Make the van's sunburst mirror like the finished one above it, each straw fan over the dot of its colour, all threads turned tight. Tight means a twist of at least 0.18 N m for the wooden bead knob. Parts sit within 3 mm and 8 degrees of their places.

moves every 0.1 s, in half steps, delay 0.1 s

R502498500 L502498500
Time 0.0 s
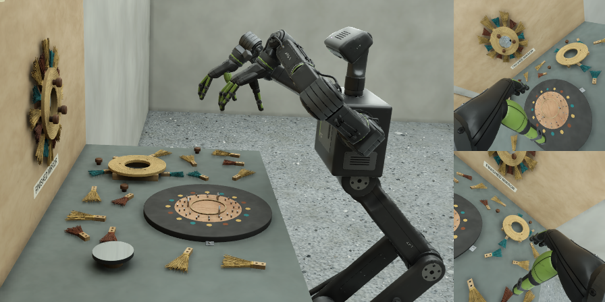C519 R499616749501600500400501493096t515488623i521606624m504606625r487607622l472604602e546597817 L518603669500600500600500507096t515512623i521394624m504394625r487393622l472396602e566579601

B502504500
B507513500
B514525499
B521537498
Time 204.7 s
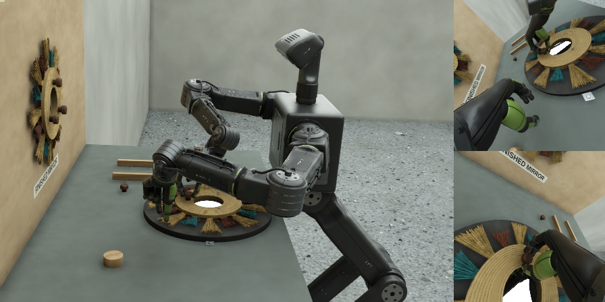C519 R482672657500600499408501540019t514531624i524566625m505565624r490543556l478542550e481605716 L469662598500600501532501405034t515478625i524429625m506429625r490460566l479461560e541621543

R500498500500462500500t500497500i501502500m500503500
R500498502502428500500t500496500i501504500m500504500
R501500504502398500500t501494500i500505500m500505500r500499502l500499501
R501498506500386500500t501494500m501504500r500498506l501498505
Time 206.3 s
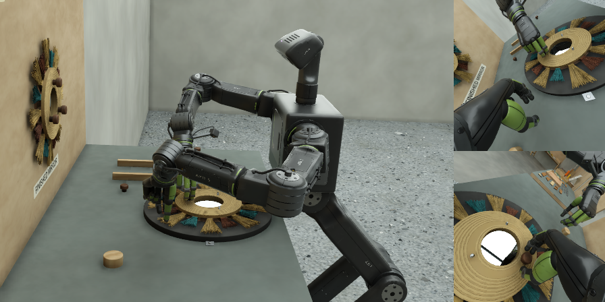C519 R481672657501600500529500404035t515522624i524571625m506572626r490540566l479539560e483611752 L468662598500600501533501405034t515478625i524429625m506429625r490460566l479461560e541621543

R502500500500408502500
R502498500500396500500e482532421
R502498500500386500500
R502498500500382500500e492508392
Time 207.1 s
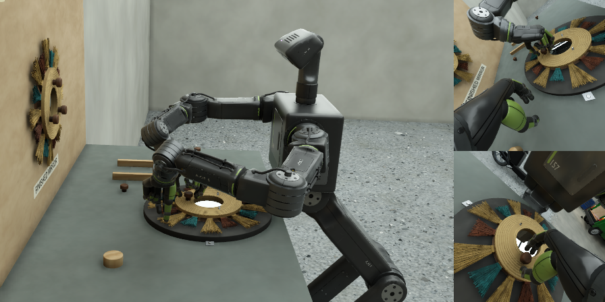C519 R481672656501600499597499524035t515522624i524571625m506572626r490540566l479539560e480619716 L468662598500600501533501405034t515478625i524429625m506429625r490460566l479461560e541620543

hold
R500498502500494502500
hold
R502498502
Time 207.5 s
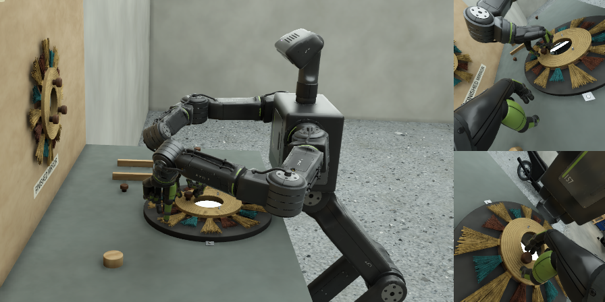C519 R481672656501600499594500535035t515522624i524571625m506572626r490540566l479539560e480619714 L468662598500600501532501405034t515478625i524429625m506429625r490460566l479461560e541620543

R502498502500504500500t500511501i500489501m500488500
R502498502500508500500
R501500504502518500500t500511500i500492500m500492499
R499500504500536502500t500502500i499500499m500501499e495496524
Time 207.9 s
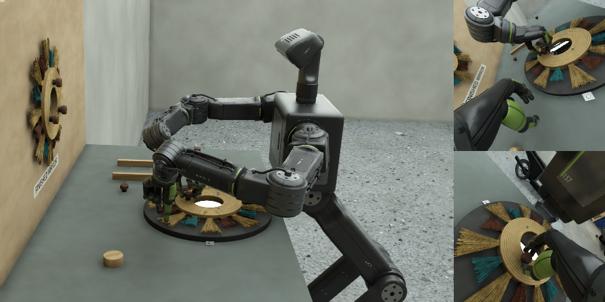C519 R481672656501600500596499529021t514529625i525565627m506564627r490540566l479539560e480619715 L469662598500600501533501405034t515478625i524429625m506429625r490460566l479461560e541620543

R499500504500564502500t501507498i498492498m500495498r500500499
R499500504500592500500t503513496i498489497m500491497r500500497l500500497
R501500504498610500500t503517494i498485496m500487496l501500497e497506598
R501500504498618500500r500500497
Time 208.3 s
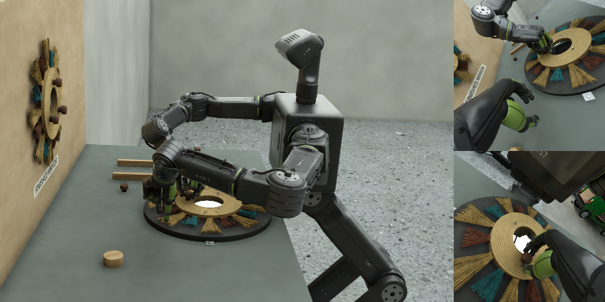C519 R481672657500600501595500469019t514530625i525564626m506564626r490540564l479540557e479620731 L468662598500600501533501405034t515478625i524429625m506429625r490460566l479461560e541620543

R499500504498616500500t503518494i498488496m499490496r500500497l501501498e510484606
R499500504498612500500l500500498
R501498504500602500500t504518494r500500497l500500498e519448573
R501498504498584500500r500500497l500500498
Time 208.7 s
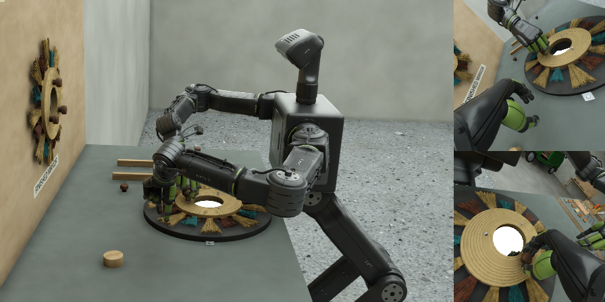C519 R481672657500600501543501409018t514530624i525564626m506563625r490540561l479540555e482613750 L469662598500600501533501405034t515478625i524429625m506429625r490460566l479461560e541621543

R503498504498570500500e515436526
R503500504500564500500r500501497l500501498
R504500503500562500500
R506500503500560500500e506470497
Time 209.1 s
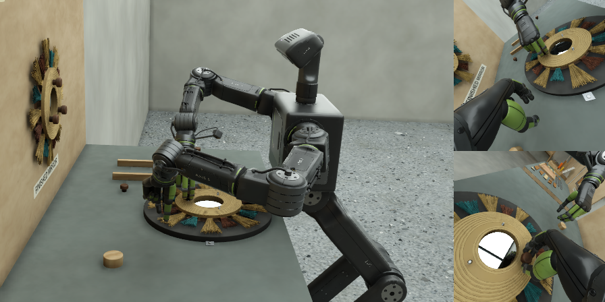C519 R481672657501600500494500400018t514530624i525564626m506562625r490541557l479541553e485599752 L468662598500600501533501405034t515478625i524429625m506429625r490460566l479461560e541620543

R506500503500558500500i497488497m500492497r499501499l500501498e497518504
R506500503500558500500e491552507
R504500503500566500500e487552490
R504500501500580500500r500502499
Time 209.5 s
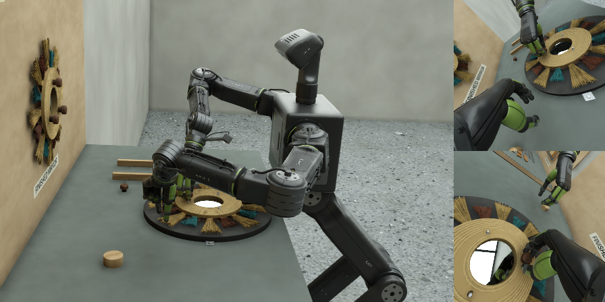C519 R481672657501600500452500412018t514530624i525564626m505563625r490542556l478542551e484606753 L468662598500600501533501405034t515478625i524429625m506429625r490460566l479461560e541621543

R504500499500590500500
R504500499500602500500
R504500499500612500500e482506391
R504500499500616500500
